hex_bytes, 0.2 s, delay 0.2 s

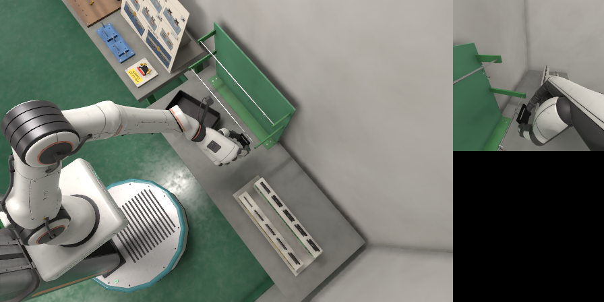R 63 1016 330, 49 80 35, 60 -2 -80, 19, tips 22 38 177, 22 93 178, 9 63 96, -14 59 85, -31 57 77. Base. Camera 1186, 0 96 28, 100 0 0

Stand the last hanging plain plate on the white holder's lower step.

78083274F800800800F87800800800800800800800800800800800800800800800800800800
